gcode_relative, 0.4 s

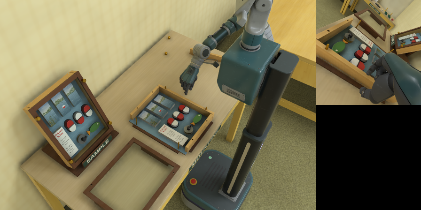R 311 -34 85, 0 12 -99, -2 99 12, 20, tips 15 23 124, 15 71 126, 7 44 69, -10 40 62, -22 40 55. Base. Camera -205 972 1326, 37 -52 -77, -81 -58 0

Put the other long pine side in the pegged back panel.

G91 G1 X8.7 Y-105.3 Z4.3 A-1.9 B0.0 C3.4 S19.9
M100 (middle) 0.3 -1.5 5.2
M100 (ring) 0.1 -0.4 2.5
M100 (little) -0.4 0.1 4.9
